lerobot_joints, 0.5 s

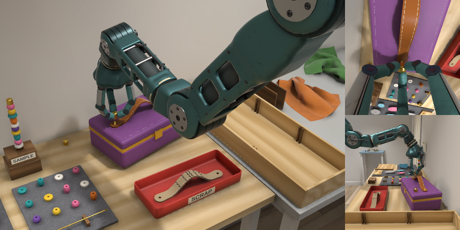R joints 12 29 77 -12 -69 -163, 588 -134 136, 0 0 -100, -87 49 0, 11, tips 0 -14 151, 11 7 151, -12 7 151. Torso joints 770. Base. Camera -95 508 754, 51 -66 -56, -78 -63 3
{"j1.pos": 12.5, "j2.pos": 29.4, "j3.pos": 77.4, "j4.pos": -11.6, "j5.pos": -68.7, "j6.pos": -162.5, "grip.pos": 8, "thumb_x.pos": 0.0, "thumb_y.pos": -14.4, "thumb_z.pos": 151.2, "index_x.pos": 11.4, "index_y.pos": 6.6, "index_z.pos": 150.8, "middle_x.pos": -12.1, "middle_y.pos": 7.0, "middle_z.pos": 150.5, "t1.pos": 770.2, "forward.pos": 0.0, "left.pos": 0.0, "turn_left.pos": 0.0}

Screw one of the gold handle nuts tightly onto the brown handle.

{"j1.pos": 12.4, "j2.pos": 28.7, "j3.pos": 75.1, "j4.pos": -12.0, "j5.pos": -65.7, "j6.pos": -161.7, "grip.pos": 0, "thumb_x.pos": 0.0, "thumb_y.pos": 4.7, "thumb_z.pos": 140.2, "index_x.pos": -10.6, "index_y.pos": -6.4, "index_z.pos": 134.8, "middle_x.pos": 9.9, "middle_y.pos": -6.0, "middle_z.pos": 135.5, "t1.pos": 770.2, "forward.pos": 0.1, "left.pos": 0.0, "turn_left.pos": 0.0}
